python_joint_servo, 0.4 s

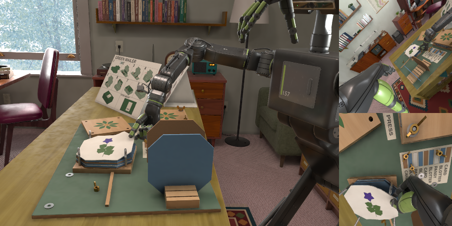R joints 103 40 -121 84 94 -40 -156, 651 -211 84, 85 34 -40, -39 -10 -92, 0, tips 15 38 124, 17 54 126, 6 45 62, -10 43 56, -22 41 51. L joints 114 41 -56 82 96 -105 14, 461 202 460, 0 0 -100, -83 56 0, 96, tips 15 12 123, 21 -106 124, 4 -106 125, -13 -107 122, -28 -104 102. Torso joints 396. Base. Camera 998 764 508, -43 -85 -31, -90 44 2
right.servo_j([1.800, 0.696, -2.119, 1.458, 1.633, -0.698, -2.719])
right.gripper.move(0.000)
right.move_thumb(0.015, 0.038, 0.124)
right.move_index(0.017, 0.054, 0.126)
right.move_middle(0.006, 0.045, 0.062)
right.move_ring(-0.010, 0.043, 0.056)
right.move_little(-0.022, 0.041, 0.051)
left.servo_j([1.996, 0.715, -0.978, 1.440, 1.669, -1.832, 0.252])
left.gripper.move(0.096)
left.move_thumb(0.015, 0.012, 0.123)
left.move_index(0.021, -0.106, 0.124)
left.move_middle(0.004, -0.106, 0.125)
left.move_ring(-0.013, -0.107, 0.122)
left.move_little(-0.028, -0.104, 0.102)
torso.move(0.396)
base.move(0.000, 0.000, 0.000)

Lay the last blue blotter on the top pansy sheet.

right.servo_j([1.818, 0.715, -2.146, 1.557, 1.544, -0.682, -2.601])
right.gripper.move(0.002)
right.move_thumb(0.015, 0.034, 0.124)
right.move_index(0.016, 0.059, 0.126)
right.move_middle(0.006, 0.044, 0.067)
right.move_ring(-0.010, 0.040, 0.059)
right.move_little(-0.022, 0.040, 0.054)
